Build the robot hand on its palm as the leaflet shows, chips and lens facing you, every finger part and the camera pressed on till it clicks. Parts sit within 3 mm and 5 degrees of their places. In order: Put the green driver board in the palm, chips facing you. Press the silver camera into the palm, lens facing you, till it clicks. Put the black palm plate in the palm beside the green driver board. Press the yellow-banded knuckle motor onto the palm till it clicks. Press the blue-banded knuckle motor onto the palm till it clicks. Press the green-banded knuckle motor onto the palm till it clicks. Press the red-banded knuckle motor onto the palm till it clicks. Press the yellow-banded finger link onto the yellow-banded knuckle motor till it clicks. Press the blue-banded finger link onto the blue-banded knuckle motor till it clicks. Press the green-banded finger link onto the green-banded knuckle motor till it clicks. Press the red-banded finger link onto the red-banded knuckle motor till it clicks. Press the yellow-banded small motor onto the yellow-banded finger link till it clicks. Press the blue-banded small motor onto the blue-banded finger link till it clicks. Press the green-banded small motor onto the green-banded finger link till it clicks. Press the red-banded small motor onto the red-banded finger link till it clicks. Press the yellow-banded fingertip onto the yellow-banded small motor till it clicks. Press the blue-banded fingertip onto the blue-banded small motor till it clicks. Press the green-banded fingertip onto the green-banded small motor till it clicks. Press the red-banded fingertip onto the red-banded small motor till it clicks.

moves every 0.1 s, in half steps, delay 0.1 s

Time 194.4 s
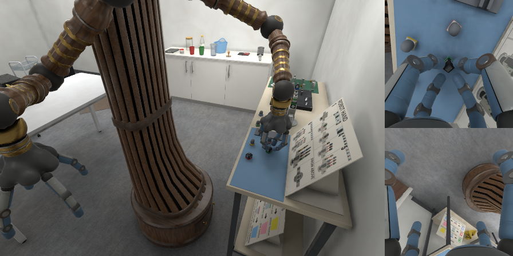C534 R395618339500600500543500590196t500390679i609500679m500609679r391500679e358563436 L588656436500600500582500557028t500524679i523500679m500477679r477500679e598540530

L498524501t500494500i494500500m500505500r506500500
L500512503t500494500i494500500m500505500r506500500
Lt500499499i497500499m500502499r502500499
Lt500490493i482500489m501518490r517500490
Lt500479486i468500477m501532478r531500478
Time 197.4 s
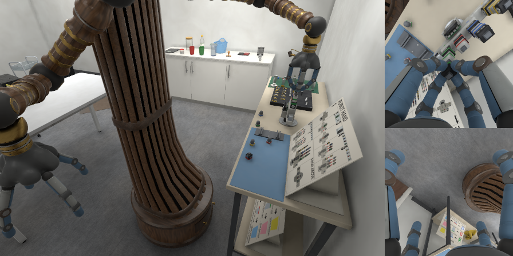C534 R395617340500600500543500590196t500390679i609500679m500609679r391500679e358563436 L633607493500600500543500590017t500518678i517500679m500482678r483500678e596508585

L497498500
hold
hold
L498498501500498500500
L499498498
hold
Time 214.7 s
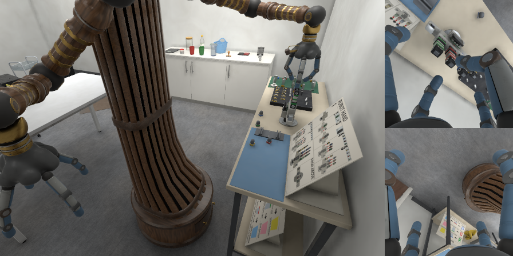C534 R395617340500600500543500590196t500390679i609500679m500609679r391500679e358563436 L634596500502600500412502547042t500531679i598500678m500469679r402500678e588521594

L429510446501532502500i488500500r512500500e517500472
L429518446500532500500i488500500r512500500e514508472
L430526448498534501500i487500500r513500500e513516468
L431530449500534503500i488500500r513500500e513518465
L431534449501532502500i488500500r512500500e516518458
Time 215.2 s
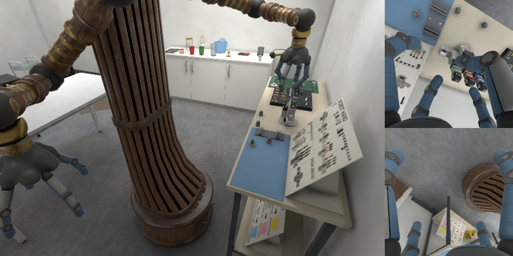C534 R395617340500600500543500590196t500390679i609500679m500609679r391500679e358563436 L615599485501600500431501572042t500531679i578500679m500469679r422500679e592523587

L434536450500530500500i488500500r512500500e513522458
L433540451498530501500i488500500r512500500e512524456
L434542452498530501500i488500500r512500500
L438544454500530500500i488500500r512500500
L438548454500530500500i488500500r512500500
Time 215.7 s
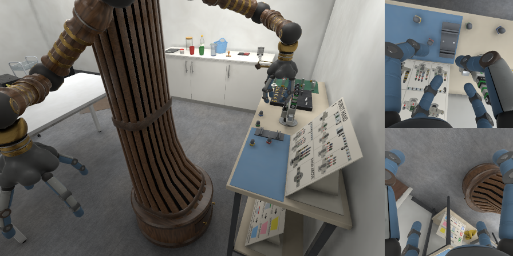C534 R395618340500600500543500590196t500390679i609500679m500609679r391500679e358563436 L597610471501600500456500590042t500531679i560500679m500469679r441500679e595529575

L439552456498528501500i488500500r512500500
L440556457498526501500i488500500r512500500e505526446
L443562458500526500500i488500500r512500500
L448566461500526500500i488500500r512500500
L452572466498522501500r508500500
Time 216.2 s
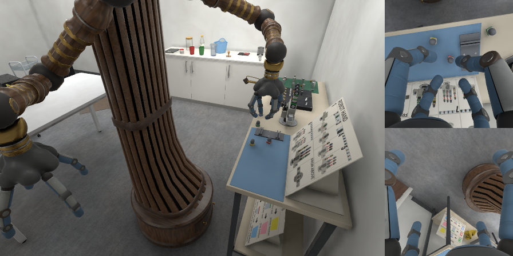C534 R395617340500600500543500590196t500390679i609500679m500609679r391500679e358563436 L582624460500600500479500598042t500531679i543500679m500469679r457500679e597536559

L458576471497520500500t500492497i492500496m500511496r508500496
L469572479497514500500t500499500i498500500m500500501r502500500
L482562489500508500500t500499499i497500499m500501499r502500499e489526476
L490546497t500494497i488500496m500510495r512500496e493516488
L497528502t500502501i500500501m500497501r500500501
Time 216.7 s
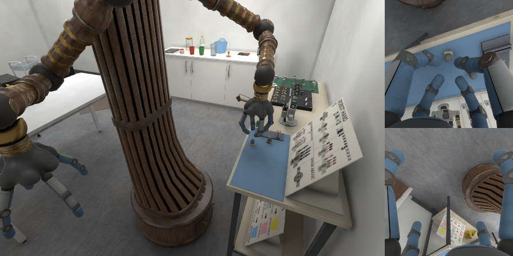C534 R395618339500600500543500590196t500390679i609500679m500609679r391500679e358563436 L571646451500600501498499600036t500528678i532500678m500473678r468500678e594547548

L500512503497500500500t500501501i500500501m500499501r500500501
L500502503t500506502i504500503m500492503r496500503
Lt500503501m500496502
Li501500501
hold
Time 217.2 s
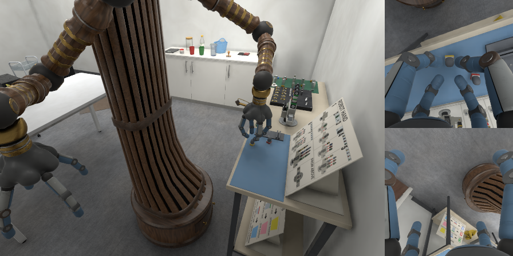C534 R395618340500600500543500590196t500390679i609500679m500609679r391500679e358563436 L570650451500600500498500600039t500530678i530500678m500471678r470500678e593548548

hold
L501498502
L502498503
hold
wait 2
L497512502t500495500i495500500m500506500r505500500
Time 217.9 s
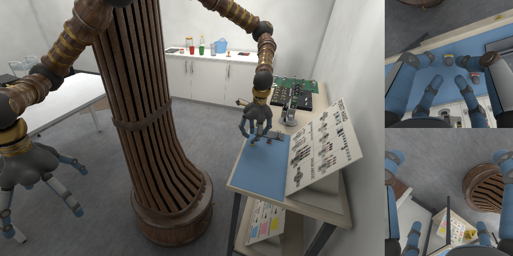C534 R395618339500600500543500590196t500390679i609500679m500609679r391500679e358563436 L571650451500600500498500600041t500530679i530500679m500470679r470500679e593548548

L496526505500498500500
L498532504502496499500t500495500i495500500m500506499r505500500
L498532504t500495500i495500500m500506499r505500500
L497528502t500495500i495500500m500506500r505500500
L498518501t500495500i495500500r505500500
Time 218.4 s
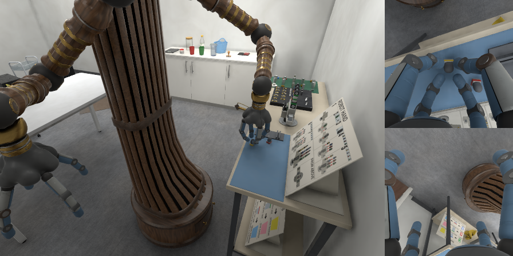C534 R395618340500600500543500590196t500390679i609500679m500609679r391500679e358563436 L571656451500600501496499600029t500525679i525500679m500476679r475500679e591552547

L500510503t500495500i494500500m500505500r505500500
L500504503t500495500i494500500m500506500r505500500
L498502501t500500499i494500500m500501500r506500500
Lt500494497i492500496m500509496r508500496
Lt500483490i477500485m500524485r523500485
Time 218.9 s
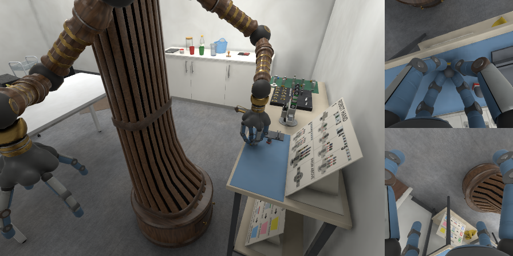C534 R395618339500600500543500590196t500390679i609500679m500609679r391500679e358563436 L571659451500600501496500600018t500519680i519500680m500481680r481500680e590553546

L500504503t500474483i464500473m500536473r536500473
Lt500472481i461499470m500540469r539500470
Li463499471m500538470
L500500503m500538471
L500486503r538501471
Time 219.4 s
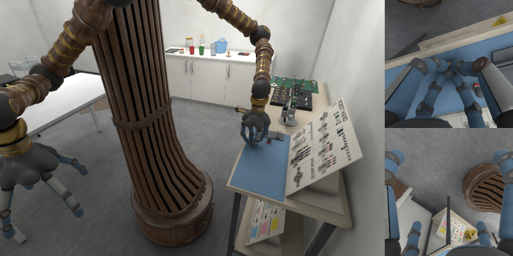C534 R395618339500600500543500590196t500390679i609500679m500609679r391500679e358563436 L571660451500600500496500600014t500517678i516501678m500484678r483500678e590553547

L501466504e511482504
L506442511500498500500e518468517
L519424521e522458529
L532414536500496500500e521450547
L547410549500494500500e517442560
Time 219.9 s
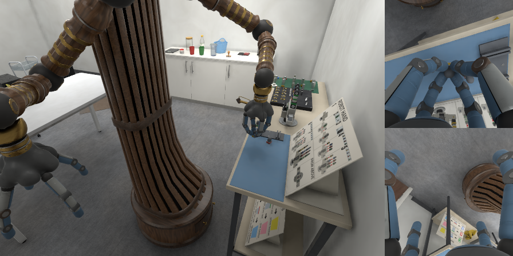C534 R395618339500600500543500590196t500390679i609500679m500609679r391500679e358563436 L574646454501600500495500600014t500517678i516501678m500484678r483500678e594547550

L557416559501494502500e514440568
L563422563501494502500e509440571
L565428566501492502500e501444574
L568432569501492502500e496444574
L570438572500492500500e492444572
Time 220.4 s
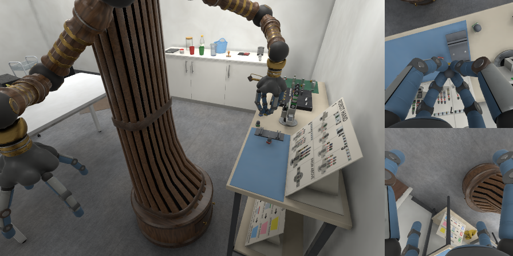C534 R395617340500600500543500590196t500390679i609500679m500609679r391500679e358563436 L590624471500600500489500599014t500517678i516501678m500484678r483500678e596531569

L573442573500492500500e488446570
L573446573501492502500i464498472r538502471e484452562
L574448574501492502500e482454559
L575454576502492499500e479458556
L576456578502490499500e479462549
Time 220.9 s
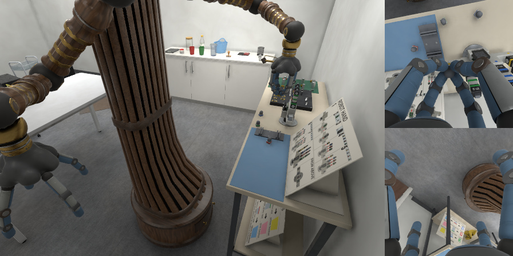C534 R395618340500600500543500590196t500390679i609500679m500609679r391500679e358563436 L611608491500600500481500598014t500517678i516501678m500484678r482500678e592517589

L576462578500490500500e478466544
L576466578500492500500e477470543
L580472580500492500500e479474536
L582482581502490499500e482482529
L579498581502490499500e484494522
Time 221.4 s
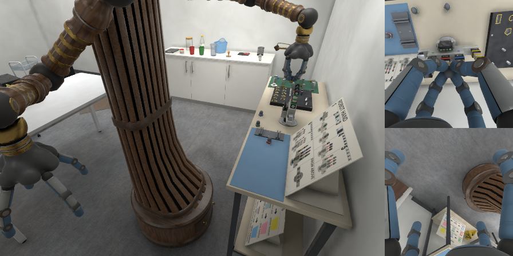C534 R395617340500600500543500590196t500390679i609500679m500609679r391500679e358563436 L633600513500600500473500596014t500517678i516501678m500484678r482500678e586508601

L575512576502492499500r539503470e490502513
L557532559500494497500e494516505
L537548539500494497500e498526497
L516546518
L504532505
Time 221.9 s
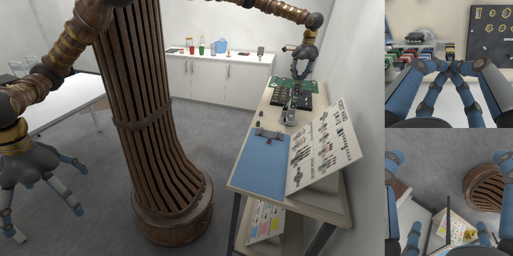C534 R395617340500600500543500590196t500390679i609500679m500609679r391500679e358563436 L650607529499600500466500594014t500517678i516501678m500484678r482500678e583510604

L497516500
hold
hold
hold
L497498500
hold
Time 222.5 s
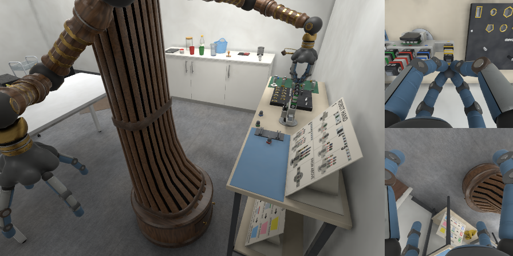C534 R395617340500600500543500590196t500390679i609500679m500609679r391500679e358563436 L650611529500600500466500594014t500517678i516501678m500484678r482500678e583513604

L496498498
hold
L496496498
hold
L497498500
hold
L497504500500502500500
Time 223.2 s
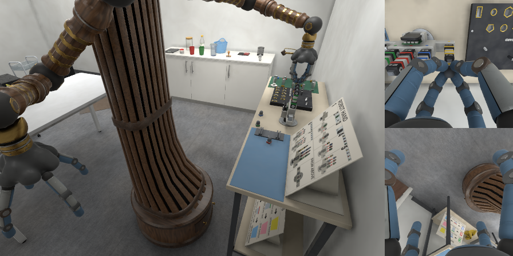C534 R395617340500600500543500590196t500390679i609500679m500609679r391500679e358563436 L649611529500600500466500594014t500517678i516501678m500484678r482500678e583513604

L497516502
L497522502497502500500t499473482i464497473r539504470
L498520501
L498518501
L496518501
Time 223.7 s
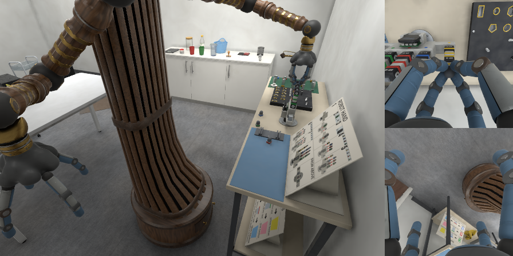C534 R395617340500600500543500590196t500390679i609500679m500609679r391500679e358563436 L649614529500600499468501595014t500517678i516500678m500484678r482500678e582516604

L496522501
L496526501e504510492
L496524501e504506495
L496522501i463500472r538500471
L496516501
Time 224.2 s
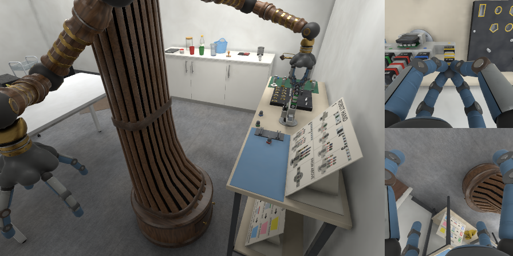C534 R395618340500600500543500590196t500390679i609500679m500609679r391500679e358563436 L650617529501600499468502595014t500517678i516500678m499484678r482501678e582517603

L496502501
L496496501
hold
L496496501
hold
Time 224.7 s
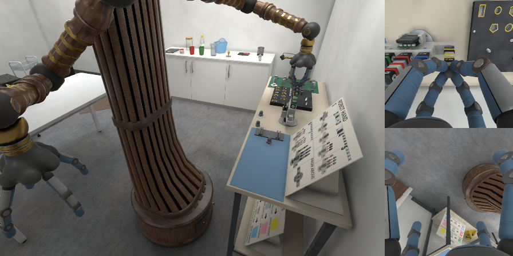C534 R395617340500600500543500590196t500390679i609500679m500609679r391500679e358563435 L650617529501600499468501595014t500517678i516500678m499484678r482500678e582516604

hold
Lt500486492i480500487m500521487r521500487
L496498501t500501500i499500500m500501500r501500500
Li501500500m500499500r499500500
Lt500501500i501500500m500499500r499500500
Lt500501499i502500499m500499499r499500499
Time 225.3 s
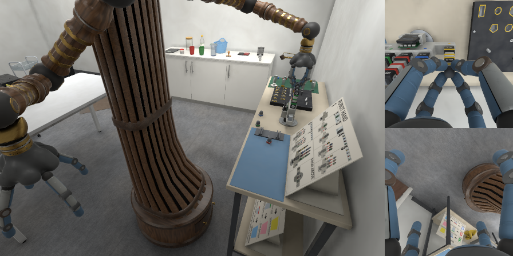C534 R395617340500600500543500590196t500390679i609500679m500609679r391500679e358563436 L649617529501600499468501595019t500519679i518500679m499481679r480500679e582516604

Lt500502499i502500499m500498499r499500499
Lt500505500i505500500m501495499r496501499
L497490500t500505501i506500501m501494500r495501500
L497472500t500505501i507500501m501494500r494500500
L484458499t500503500r496500500
L459452496t500502500r498500500e490472520
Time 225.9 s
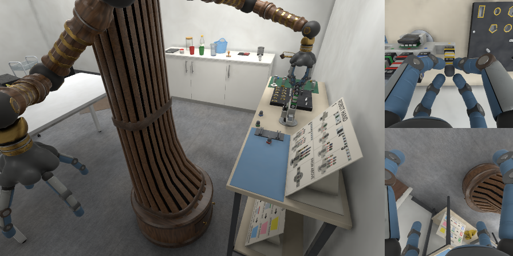C534 R395617340500600500543500590196t500390679i609500679m500609679r391500679e358563436 L649615529500600499468501595029t500524679i523500678m500476678r475500679e582515604

L431468492e482478526
L406502491501498502500i501500500e471500532
L393534491e467522530
L394554490501498502500e468534524
L403566491e470540517
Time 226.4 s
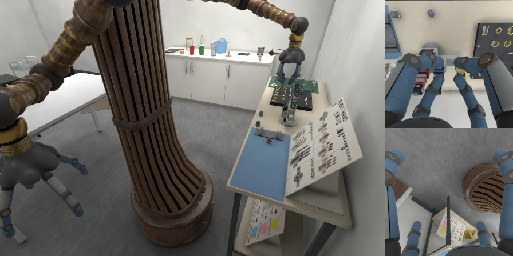C534 R395617340500600500543500590196t500390679i609500679m500609679r391500679e358563436 L632610527501600500467501594034t500527679i527500679m500473678r473500678e576513612

L408574492500498503500
L417582493
L430590493
L451592495500498500500
L473586498e489548486
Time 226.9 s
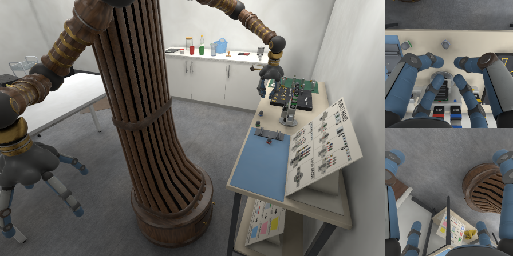C534 R395617340500600500543500590196t500390679i609500679m500609679r391500679e358563436 L607630525500600500465500594034t500527679i527500679m500473678r473500678e567528615

L490568500
L496544501
L497522500
L498508501
hold
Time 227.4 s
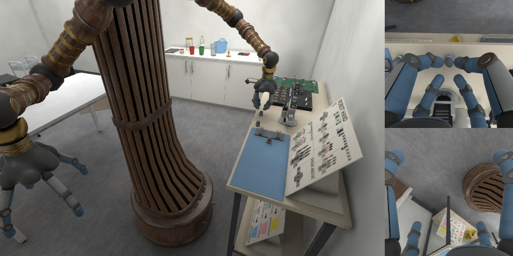C534 R395617340500600500543500590196t500390679i609500679m500609679r391500679e358563436 L602650524499600500464500593034t500527679i527500679m500473678r473500678e565537612

hold
L500512500t500497500i497500500m500502500r502500500
L502526499t500495500i495500500m500504500r504500500
L500532500502500499500t500495500i495500500r504500500
L499532498t500495500i495500500m500504500r504500500
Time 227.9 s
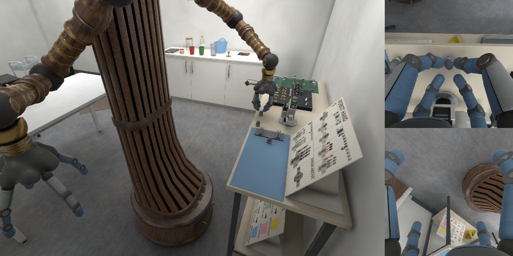C534 R395617340500600500543500590196t500390679i609500679m500609679r391500679e358563436 L602653524499600500464500593030t500524679i525500679m500474678r474500679e565539611

L499528498t500495500i495500500m500504500r504500500
L498522501t500495500i495500500m500504500r505500500
Lt500495500i494500500m500504500r505500500
L498502501t500495500i494500500m500505500r505500500
Lt500499500i499500499m500505500r500499500
